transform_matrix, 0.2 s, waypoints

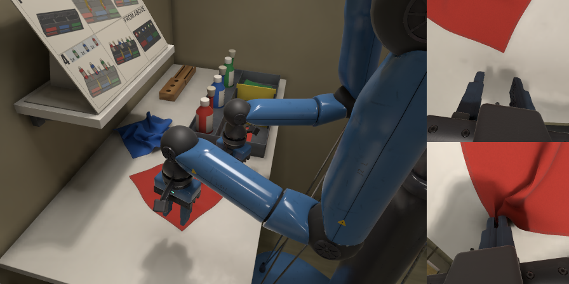R 315 -118 27, 2 5 -100, 92 -39 0, 4. L 404 124 96, 8 -1 -100, -97 24 -8, 40. Base. Camera 215 583 704, 17 -77 -62, -97 -24 3
right matrix: 0.386 0.922 0.017 0.315 0.921 -0.386 0.045 -0.118 0.049 -0.001 -0.999 0.027; gripper: 0.004
left matrix: -0.245 -0.966 0.080 0.404 -0.969 0.245 -0.010 0.124 -0.010 -0.080 -0.997 0.096; gripper: 0.040
base: 0.000 0.000 0.000

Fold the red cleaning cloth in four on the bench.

right matrix: 0.393 0.919 0.023 0.316 0.918 -0.394 0.048 -0.118 0.053 0.002 -0.999 0.028; gripper: 0.005
left matrix: -0.328 -0.944 0.027 0.411 -0.945 0.328 -0.007 0.095 -0.002 -0.027 -1.000 0.066
base: 0.000 0.001 0.000
